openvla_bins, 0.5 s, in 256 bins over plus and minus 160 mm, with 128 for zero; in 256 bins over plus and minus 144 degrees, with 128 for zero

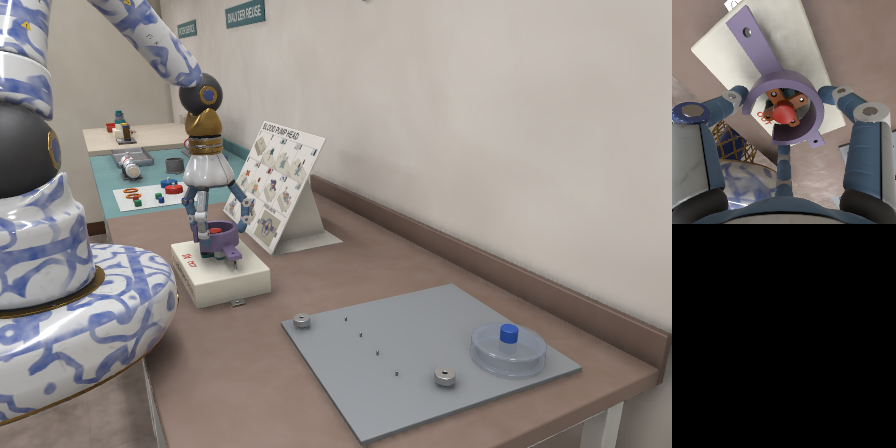R -232 11 962, 2 95 31, 83 16 -53, 85, tips 0 -52 147, 44 25 147, -43 25 147. Base. Camera 411, -2 -95 -31

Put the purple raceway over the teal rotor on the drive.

128 130 129 128 128 128 127 128 128 128 128 128 128 128 128 128 128 128 128
